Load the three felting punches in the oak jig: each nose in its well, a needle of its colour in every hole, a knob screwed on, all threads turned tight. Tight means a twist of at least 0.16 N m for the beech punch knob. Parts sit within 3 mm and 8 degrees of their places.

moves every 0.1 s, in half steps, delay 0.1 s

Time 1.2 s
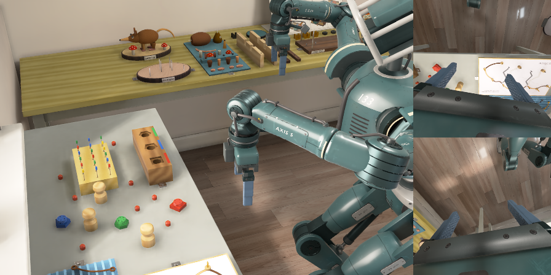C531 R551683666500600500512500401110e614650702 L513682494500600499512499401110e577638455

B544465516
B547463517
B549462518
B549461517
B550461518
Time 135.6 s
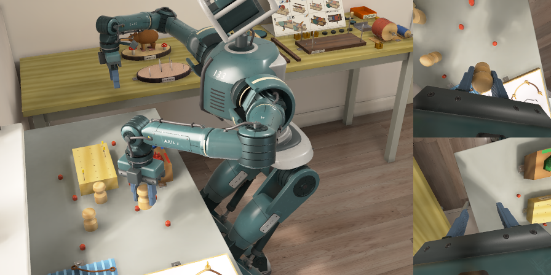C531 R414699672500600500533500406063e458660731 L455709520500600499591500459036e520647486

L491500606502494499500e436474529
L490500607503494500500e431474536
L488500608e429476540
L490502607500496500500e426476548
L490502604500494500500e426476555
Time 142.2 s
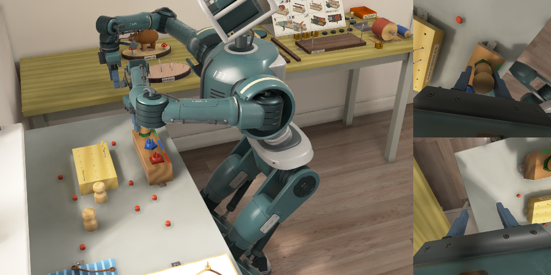C531 R414699672500600500533500406063e458661731 L445718625501600500584500554046e462661551

hold
hold
L500500500501456502500
L500500500500412500500
L499500498500392500500
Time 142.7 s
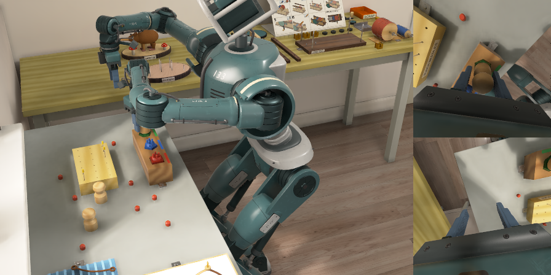C531 R414699672500600500533500406063e458661731 L445718625500600500556500583046e462661551

L500500500500392500500e501486502
Re504490502 L500500500498392501500
L500500500500392500500
L500500500500390500500
L500502500500390500500
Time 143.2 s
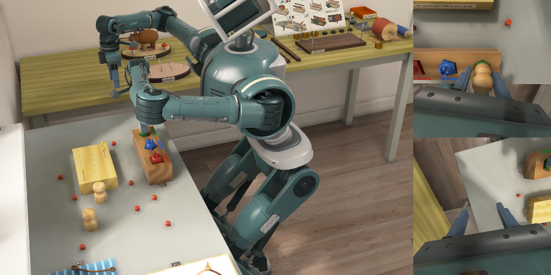C531 R414699672500600500533500406063e458659731 L445718625500600500471500596046e462658551

L500500500500392500500
L500500500500392500500e501488502
L500500500500390500500
L500500500500390500500
L500500500500392500500e501490502
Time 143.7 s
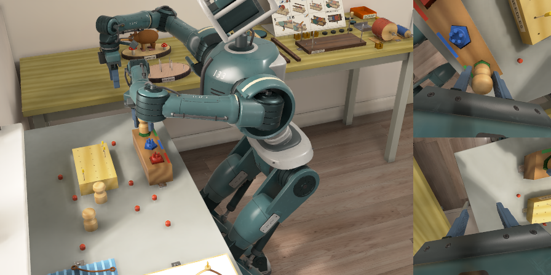C531 R414699672500600500533500406063e458659731 L445718625500600500404500528046e462656551

L500500500500392500500
L500500500500392500500e503484503
L500500500500390500500
L500498500500392500500
L500500500502392499500e503484503
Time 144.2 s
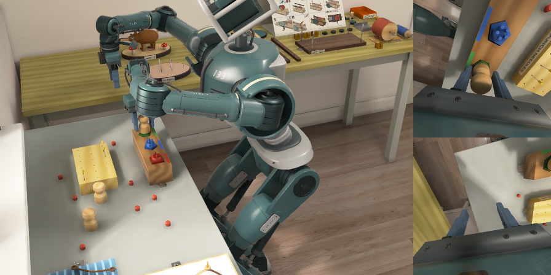C531 R414699672500600500533500406063e458659731 L445718625500600500424500436046e463653552

L500500500500390500500
L500500500500392500500
L500500500500392500500e504484505
L499500498500390500500
L500500500500390500500
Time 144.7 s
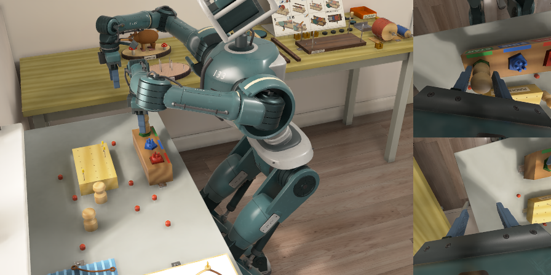C531 R414699672500600500533500406063e458659731 L445718625500600500512500401046e464648553

L501500502500390500500e505478506
L500500500500390500500
L500498500500390500500
L500500500500392500500e508478506
L500500500500398500500
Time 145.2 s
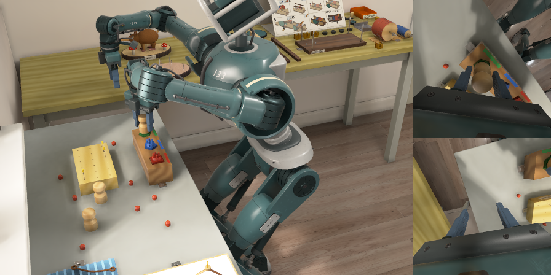C531 R414699672500600500533500406063e458659731 L445718625500600500590500456046e465643555

L500500500500436500500
L500500500500476500500
hold
L500498500500500500460
L500498500500500500460
